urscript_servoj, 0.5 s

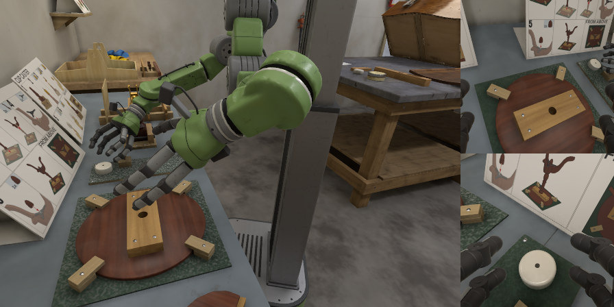R joints -28 -1 36 35 71 -41 22, 514 179 74, 35 76 -56, 91 -42 0, 66, tips 18 -41 146, 18 41 147, -18 41 147, -18 -41 146. L joints 103 -22 44 84 129 -161 88, 209 494 252, 80 -13 -58, -1 -98 21, 126, tips 18 74 147, 18 -74 147, -18 -74 147, -18 74 147. Torso joints 799. Base. Camera 27 859 484, 11 -87 -48, -99 -15 4
servoj([-0.4938, -0.0239, 0.6202, 0.6058, 1.2477, -0.7070, 0.3849]) # right
rq_move(122) # right
set_thumb([0.018, -0.041, 0.146]) # right
set_index([0.018, 0.041, 0.147]) # right
set_middle([-0.018, 0.041, 0.147]) # right
set_ring([-0.018, -0.041, 0.146]) # right
servoj([1.7929, -0.3873, 0.7738, 1.4719, 2.2550, -2.8045, 1.5323]) # left
rq_move(0) # left
set_thumb([0.018, 0.074, 0.147]) # left
set_index([0.018, -0.074, 0.147]) # left
set_middle([-0.018, -0.074, 0.147]) # left
set_ring([-0.018, 0.074, 0.147]) # left
set_torso([0.799])
set_base([0.000, 0.000, 0.0000])

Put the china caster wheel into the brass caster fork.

servoj([-0.5029, 0.0265, 0.5623, 0.5851, 1.2728, -0.6807, 0.3406]) # right
servoj([1.7919, -0.3857, 0.7721, 1.4713, 2.2537, -2.8031, 1.5313]) # left
set_base([0.000, 0.000, -0.0001])
